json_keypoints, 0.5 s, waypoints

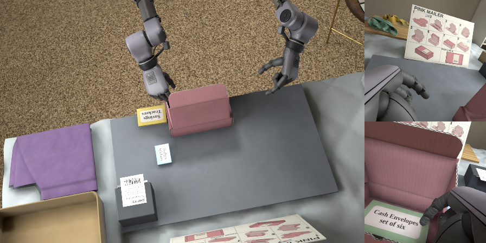R 406 -229 802, 4 40 -92, 99 -15 -3, 34, tips 15 13 124, 23 80 126, 5 44 71, -11 40 64, -27 38 58. L 478 84 843, -2 -77 -64, -100 -3 7, 50, tips 15 -2 124, 24 -91 126, 5 -43 75, -11 -40 66, -27 -38 60. Base. Camera 1310 -291 2216, -49 4 -87, 24 97 -9
{"right": {"points": [401.7, -277.5, 912.1, 379.7, -225.4, 803.0, 432.8, -233.5, 801.6], "thumb": [14.9, 12.8, 124.3], "index": [23.5, 79.7, 125.6], "middle": [5.0, 43.5, 71.3], "ring": [-11.4, 40.2, 64.1], "little": [-27.2, 38.2, 58.0]}, "left": {"points": [479.9, 176.1, 919.7, 442.8, 83.2, 844.9, 512.5, 85.4, 840.2], "thumb": [14.6, -2.1, 124.5], "index": [24.5, -90.5, 126.1], "middle": [5.0, -43.5, 74.7], "ring": [-11.3, -39.9, 66.2], "little": [-27.1, -37.7, 59.6]}, "base": [0.0, 0.0, 0.000]}

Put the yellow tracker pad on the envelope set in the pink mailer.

{"right": {"points": [401.7, -294.7, 912.7, 376.1, -240.5, 804.1, 437.9, -251.6, 802.1], "thumb": [14.9, 5.4, 124.3], "index": [24.5, 86.8, 125.6], "middle": [5.0, 43.5, 73.8], "ring": [-11.5, 39.7, 66.6], "little": [-27.2, 37.2, 59.4]}, "left": {"points": [480.0, 176.8, 920.4, 442.8, 83.9, 845.5, 512.8, 86.2, 840.8], "thumb": [14.7, -1.8, 124.5], "index": [24.0, -90.8, 126.1], "middle": [5.0, -43.5, 74.8], "ring": [-11.4, -40.0, 66.5], "little": [-27.1, -37.5, 59.1]}, "base": [0.2, -0.1, 0.000]}
